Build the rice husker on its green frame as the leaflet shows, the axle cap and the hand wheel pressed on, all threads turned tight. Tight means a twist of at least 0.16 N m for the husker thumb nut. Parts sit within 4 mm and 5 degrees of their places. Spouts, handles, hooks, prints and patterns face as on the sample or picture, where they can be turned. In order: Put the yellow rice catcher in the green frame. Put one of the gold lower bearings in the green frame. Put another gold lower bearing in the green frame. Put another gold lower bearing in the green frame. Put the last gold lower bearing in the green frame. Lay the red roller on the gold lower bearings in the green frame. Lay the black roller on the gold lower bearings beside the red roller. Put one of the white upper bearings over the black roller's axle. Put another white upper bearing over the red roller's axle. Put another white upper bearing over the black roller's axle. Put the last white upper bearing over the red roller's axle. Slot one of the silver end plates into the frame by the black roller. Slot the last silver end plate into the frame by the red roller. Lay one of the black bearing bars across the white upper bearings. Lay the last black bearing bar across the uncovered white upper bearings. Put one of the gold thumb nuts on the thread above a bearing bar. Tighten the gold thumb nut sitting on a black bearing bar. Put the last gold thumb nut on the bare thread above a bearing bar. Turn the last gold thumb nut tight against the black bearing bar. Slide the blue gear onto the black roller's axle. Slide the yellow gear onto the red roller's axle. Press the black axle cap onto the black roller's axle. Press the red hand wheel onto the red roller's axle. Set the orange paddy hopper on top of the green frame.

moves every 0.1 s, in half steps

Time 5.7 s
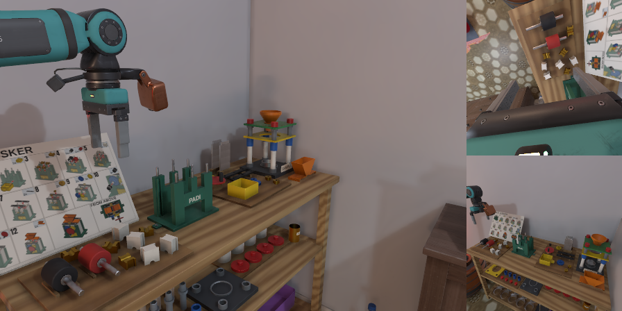C515 R434541417500600500428500569110

R499498499
E498510
E493535
E486569
E479603
E475624
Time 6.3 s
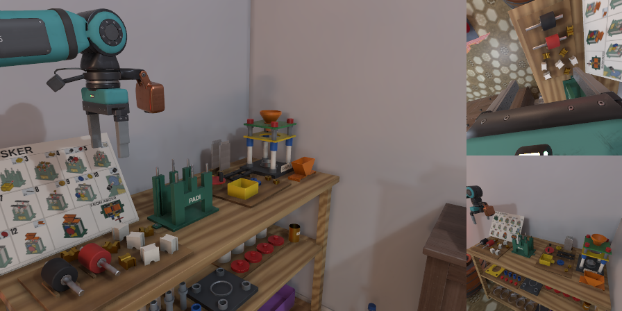C515 R434541417500600500428500569110

E474628
E477612
E484580
hold
hold
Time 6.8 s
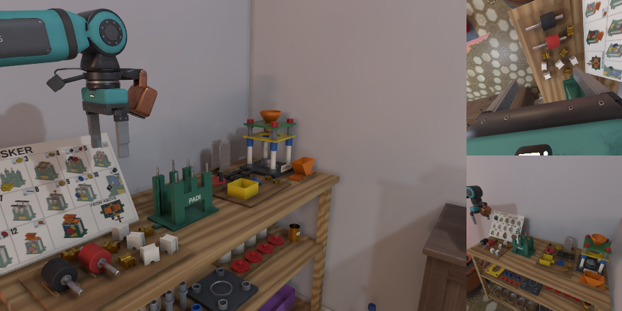C515 R434541417500600500428500569110

hold
hold
hold
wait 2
B500499501
B501495504
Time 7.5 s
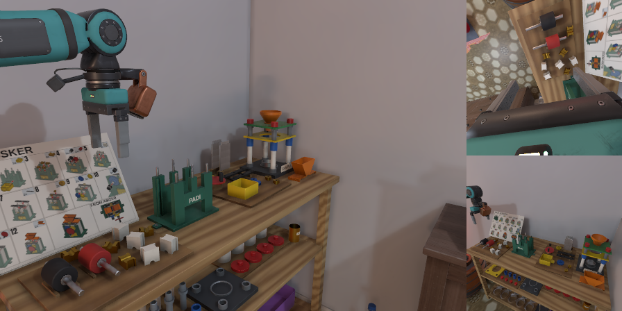C515 R434541417500600500428500569110

B503490509
B505485514
B507480519
B508475524
B509470529
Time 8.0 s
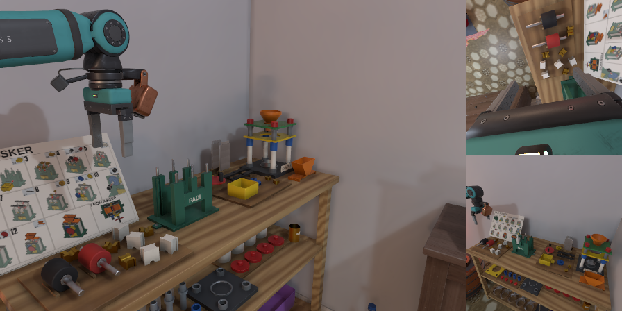C515 R435541419500600500424500565110

B511466533
B513461537
B515457541
B516453545
B517449549
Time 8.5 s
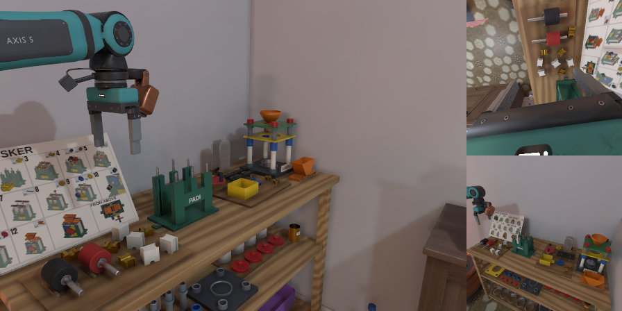C515 R436541422500600500416500554110

B519445552
B520442556
B522439559
B523436562
B524433564
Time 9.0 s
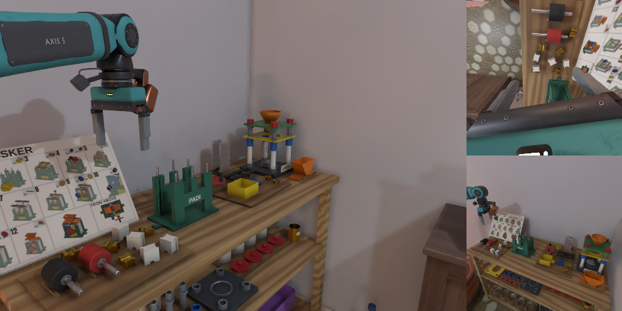C515 R438541428500600500407500536110

B525430567
B525428569
B526427571
B527426572
B528425573
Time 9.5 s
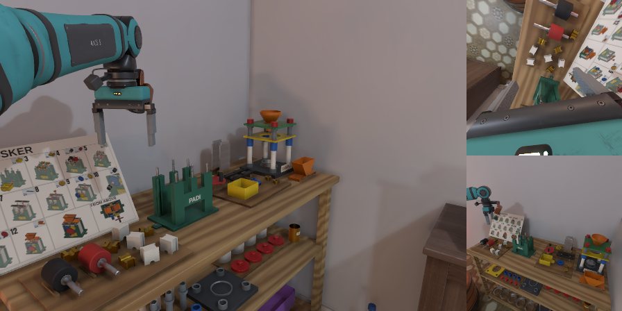C515 R438541435500600500401500512110

B528424573
B528423574
B528423574
B529423574
B528424574
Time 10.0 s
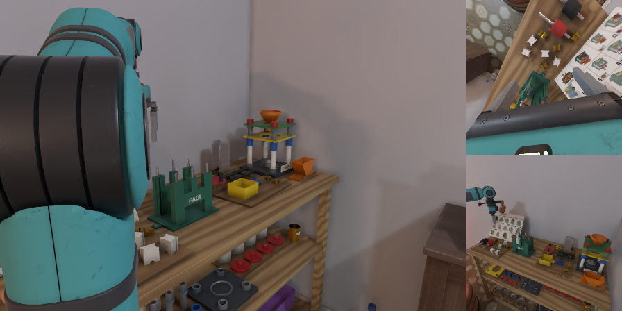C515 R436541442500600500401500486110

B528425573
B527426572
B527428570
B525429568
B524432566
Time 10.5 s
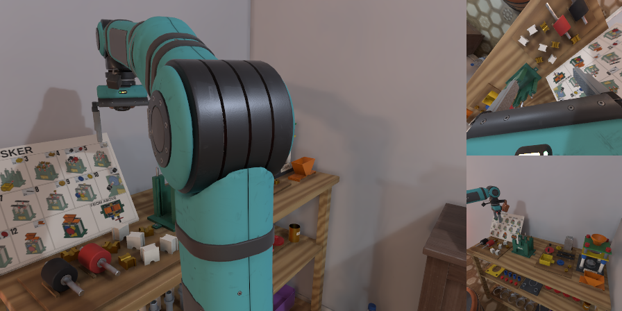C515 R433541448500600500407500462110

B523434564
B523437561
B522439558
B520442555
B518446552
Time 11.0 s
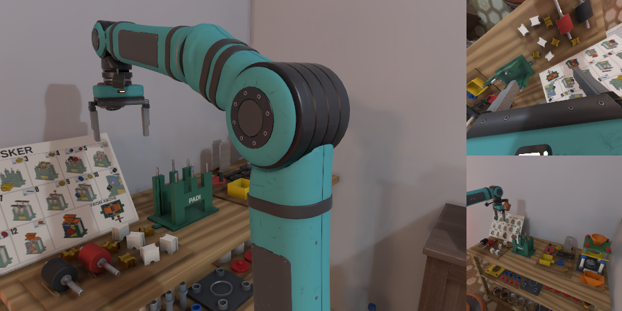C515 R429541453500600500417500444110

B517450548
B516454544
B514458540
B512463536
B511467531
